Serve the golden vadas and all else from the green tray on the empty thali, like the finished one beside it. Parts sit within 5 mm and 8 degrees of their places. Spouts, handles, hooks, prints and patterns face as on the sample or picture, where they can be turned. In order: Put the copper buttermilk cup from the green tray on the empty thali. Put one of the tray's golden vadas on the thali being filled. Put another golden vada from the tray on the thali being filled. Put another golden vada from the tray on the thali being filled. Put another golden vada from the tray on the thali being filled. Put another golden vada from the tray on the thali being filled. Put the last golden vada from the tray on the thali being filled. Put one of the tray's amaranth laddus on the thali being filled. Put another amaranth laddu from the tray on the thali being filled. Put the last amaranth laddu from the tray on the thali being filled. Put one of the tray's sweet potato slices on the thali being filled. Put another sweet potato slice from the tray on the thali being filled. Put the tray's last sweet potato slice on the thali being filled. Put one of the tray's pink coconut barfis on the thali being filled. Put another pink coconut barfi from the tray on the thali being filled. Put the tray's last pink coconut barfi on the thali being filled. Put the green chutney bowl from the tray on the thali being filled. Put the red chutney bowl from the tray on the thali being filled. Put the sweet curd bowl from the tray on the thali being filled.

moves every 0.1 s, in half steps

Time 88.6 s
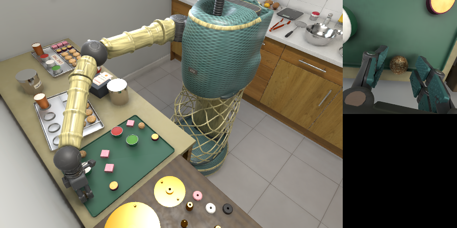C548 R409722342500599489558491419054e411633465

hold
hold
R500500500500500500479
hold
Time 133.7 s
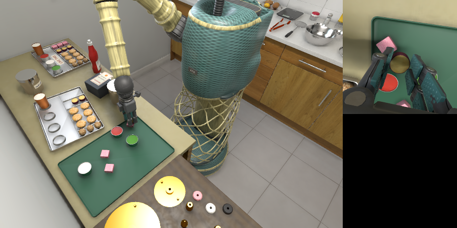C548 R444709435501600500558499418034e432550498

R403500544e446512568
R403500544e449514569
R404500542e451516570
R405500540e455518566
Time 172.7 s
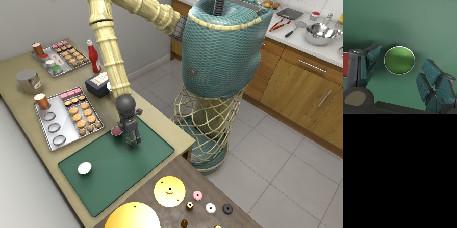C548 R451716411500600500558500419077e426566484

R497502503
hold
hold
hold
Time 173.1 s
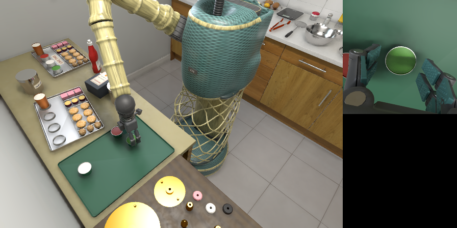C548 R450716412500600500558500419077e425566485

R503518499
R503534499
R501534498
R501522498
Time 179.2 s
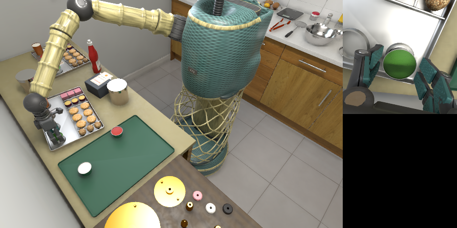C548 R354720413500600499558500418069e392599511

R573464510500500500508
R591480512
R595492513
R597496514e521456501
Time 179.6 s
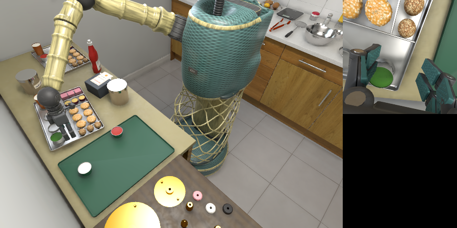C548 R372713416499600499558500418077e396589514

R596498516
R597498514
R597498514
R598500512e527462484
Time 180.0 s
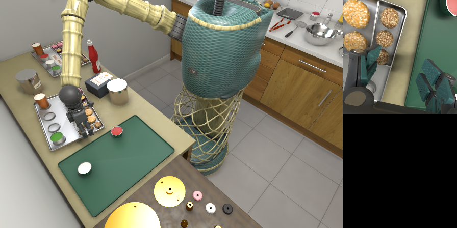C548 R394713420499600499558500418077e401580514

R596500511
R598500512
R595502513
R589506513e532470471
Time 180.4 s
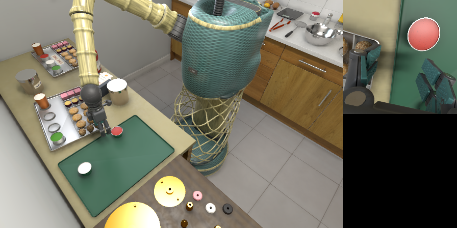C548 R415713423499600499558500418077e407572509

R579508512
R559510507
R538514505
R516510504
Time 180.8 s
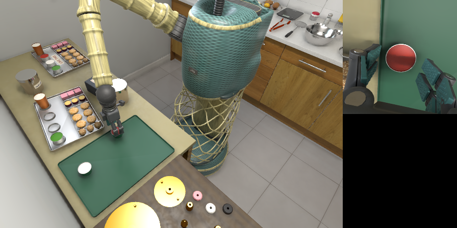C548 R428716425499600499558500418077e413568503

hold
hold
R502518501
R500536500
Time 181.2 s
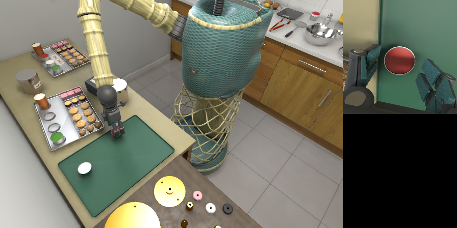C548 R429718425500600499558500418077e412569502

R499536497e503516475
R499522497e505508481
R502508501e501504492
Re501500498
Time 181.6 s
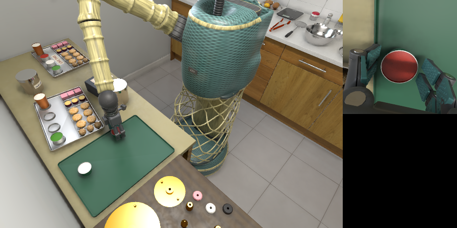C548 R429723425500600500558500418077e412571498

hold
R500500500502500501477
hold
hold
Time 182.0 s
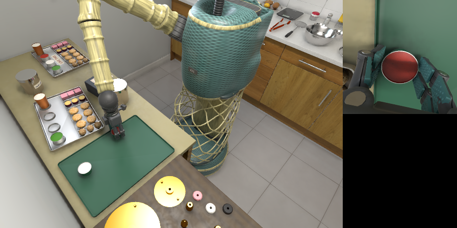C548 R429723425500600500558500418058e413571498

hold
hold
hold
R501480498
R496460501
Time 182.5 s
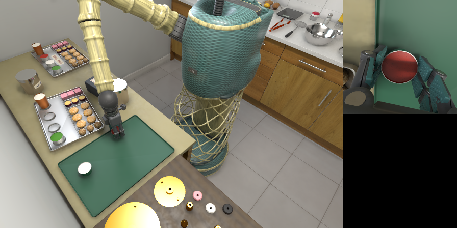C548 R429722425500600500558500418058e413571499

R474440508
R448434515
R423450523e473494575
R409472527e471506568
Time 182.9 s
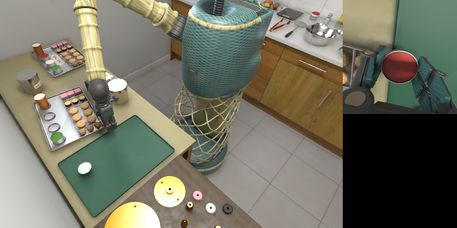C548 R418710428500600500558500418058e408568513

R403486527500500500500e469518561
R403494527e469522555
R402498528e471524549
R402500530e473526545
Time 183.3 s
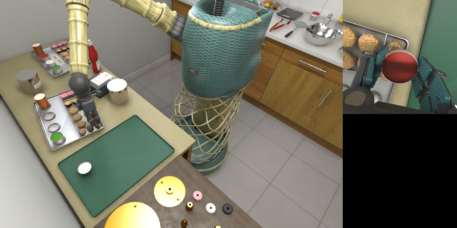C548 R399708433500600500558500418058e401573526

R404500529e476526542
R404498529e477526539
R403498527e478528537
R402498528e480528533
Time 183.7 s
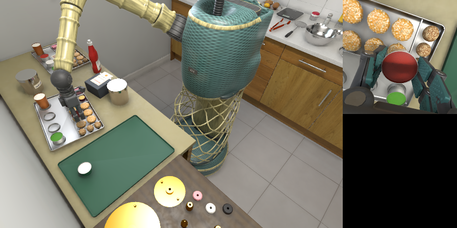C548 R374708440500600500558500419058e396579536

R405500527e482530527
R403498527e483530524
R406500525e485530518
R405502527e484532515
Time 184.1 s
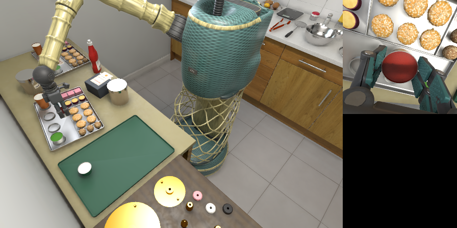C548 R353708446500600500558500418058e392587541

R405506527e483536511
R406512525e483538505
R417522523e484540498
R431528520e485540495
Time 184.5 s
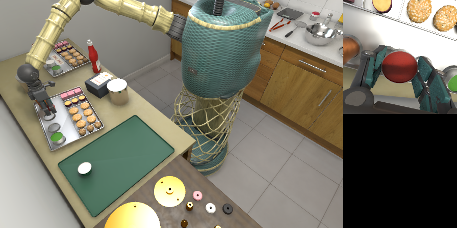C548 R332711452501600500558500418058e388596542

R457530514e490530492
R479528505
R496516501
hold
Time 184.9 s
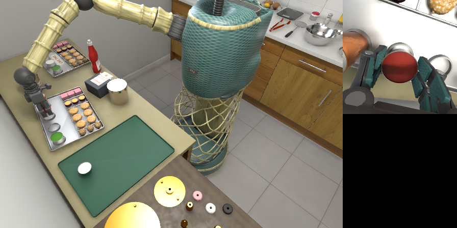C548 R326717454500600500558500418058e386601541

hold
hold
R499514497
R497530497500502500500
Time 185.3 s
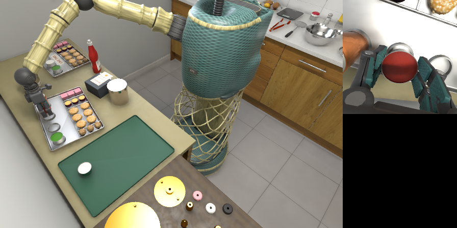C548 R326718454500600500558500418058e386602540

R499530497
R501518498499500502511
R503506499
hold
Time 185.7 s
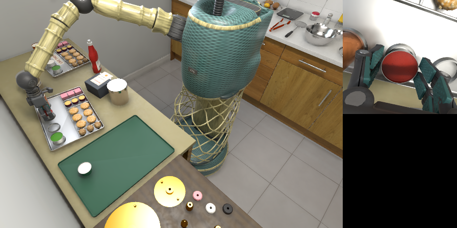C548 R325723454499600500557500418069e385604539

hold
hold
R502500501
hold
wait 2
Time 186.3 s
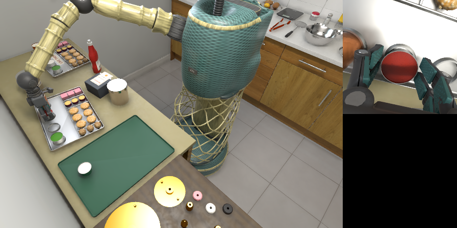C548 R325723453499600500557500418069e385604539

R500472500
R506450496
R530450470e512466490
R553464443500500500508e515466465
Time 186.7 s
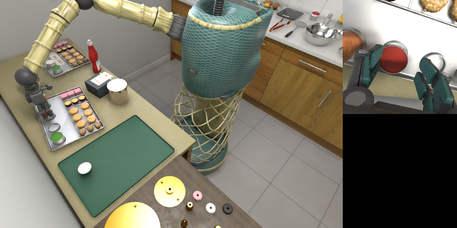C548 R329715449499600499557500418069e386600539

R565478426e513474452
R567490427e514480450
R569496427e513486445
R570498425e516486444
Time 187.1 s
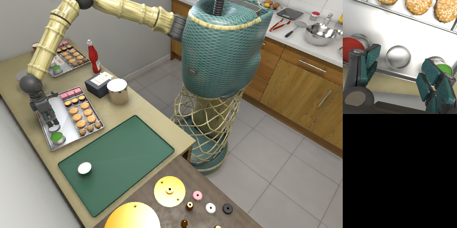C548 R344713433499600500557500418077e390595529

R570498423e517490442
R572498420e518492438
R571498422e521492437
R570498425e522492440
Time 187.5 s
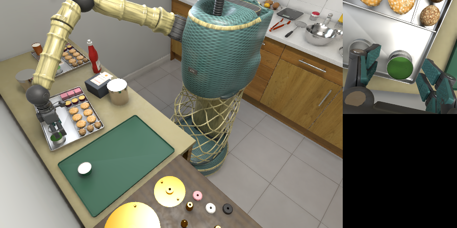C548 R359713416499600500557500418077e394592515

R570500425e522496440
R570498425e525496437
R570498425e527498437
R570498425e527502437
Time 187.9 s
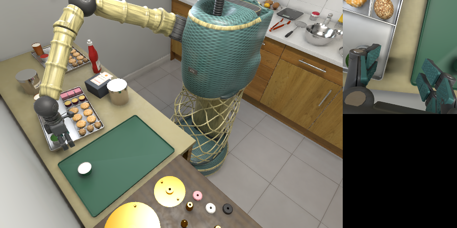C548 R375713400499600500557500418077e400591501

R570498425e530504436
R570500425e531506437
R568502425e531510437
R567504426e533510438
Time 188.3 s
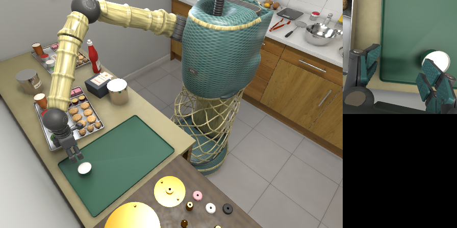C548 R388713385499600500557500418077e407593487

R563506431e534510440
R556508439e530514447
R542510456e521516461
R525512473e513512475
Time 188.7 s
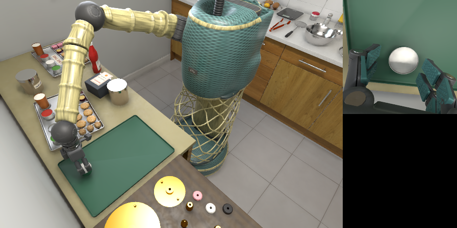C548 R400715372499600500557501418077e413596475

R510508489e504508489
R503502497e501502496
hold
hold
hold
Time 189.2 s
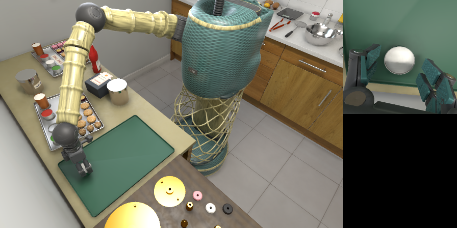C548 R401716370499600500557500418077e414596473

hold
hold
R497500501
R497500501501500498500
R499500502
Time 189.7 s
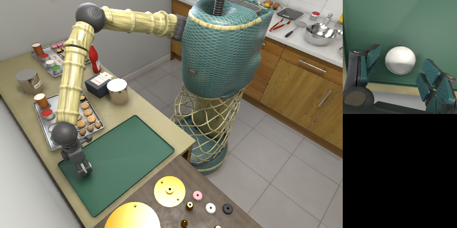C548 R401716371500600500557500418077e414597474

R500500500500500500500
R502502501
R502518501
R503536499
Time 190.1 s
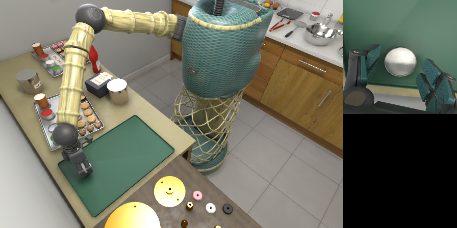C548 R401719371500600500557500418077e413598474

R501536498
R501522498
R502508501
hold
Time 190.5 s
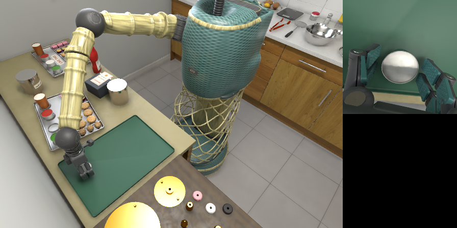C548 R401723371500600500557500418077e413601472

hold
R500500500500500500477
hold
hold
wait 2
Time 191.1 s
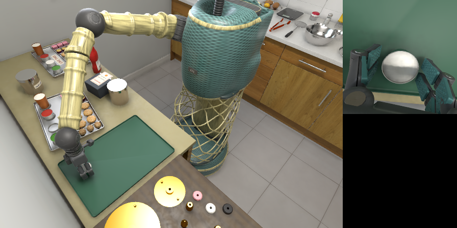C548 R401723371500600500557500418068e413601472

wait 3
R500498500500500500495
hold
hold
R502480501
R499458504e505472510
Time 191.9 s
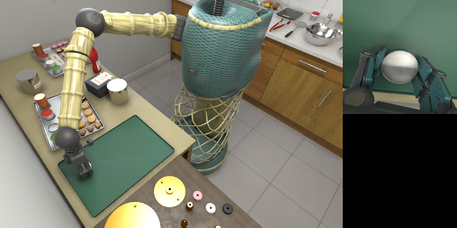C548 R401722371500600500557500418058e413600473

R479438522e496458528
R458432544e482456551
R439448563e470466566
R429472572e465480568
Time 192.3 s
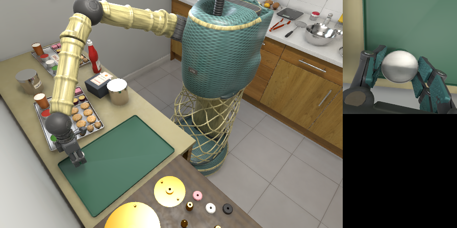C548 R393709379500600499557500418058e410591483

R424486575e462490569
R425494577e465494568
R426498580e468496565
R426498580e470498566
